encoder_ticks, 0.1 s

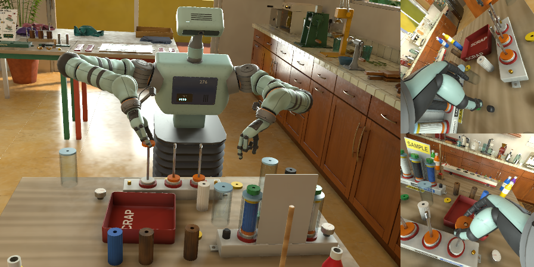R joints 97 83 -78 113 88 -52 96, 581 -193 995, 8 50 -86, 99 -15 0, 20, tips 14 15 104, 13 58 105, 6 38 53. L joints 86 50 -48 79 112 -84 14, 632 116 980, 0 0 -100, -59 81 0, 34, tips 13 -7 104, 13 -71 106, 5 -36 62. Torso joints 175. Base. Camera 1814 -223 1518, -92 14 -37, 13 99 7
3147,2992,1164,3332,3054,1456,3140,20,14,15,104,13,58,105,6,38,53,3023,2617,1501,2947,3318,1095,2212,34,13,-7,104,13,-71,106,5,-36,62,175,0,0,2048

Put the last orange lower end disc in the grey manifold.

3139,2992,1163,3335,3042,1463,3144,5,14,26,102,14,47,102,6,38,53,3023,2616,1501,2947,3318,1095,2212,34,13,-7,104,13,-71,106,5,-36,62,175,0,0,2048
